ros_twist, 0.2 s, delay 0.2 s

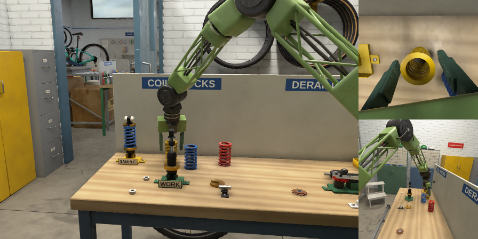R 960 37 61, 20 -14 -97, -55 -84 1, 72. Base. Camera 86 773 429, 73 -65 -21, -67 -75 0

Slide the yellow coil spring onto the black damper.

twist: {linear: {x: -0.001, y: 0.000, z: -0.002}, angular: {x: 0.00, y: 0.00, z: 0.00}}
gripper: {position: 0.043}
cmd_vel: {linear: {x: 0.000, y: 0.000}, angular: {z: 0.00}}
